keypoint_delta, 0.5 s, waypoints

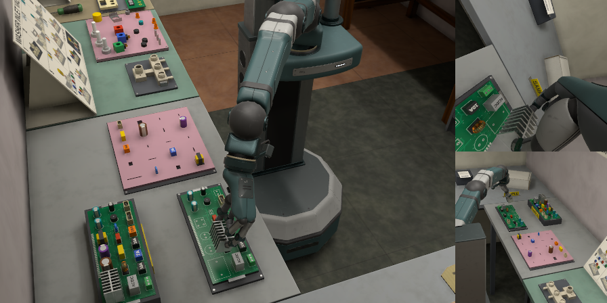R -9 794 634, -45 89 -5, 30 10 -95, 30, tips 14 16 124, 16 77 125, 6 45 63. Base. Camera 909, 0 67 74, 100 0 0

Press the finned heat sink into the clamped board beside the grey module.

R506499486504502480496498510t502512499i501487498m500500500 B500500500
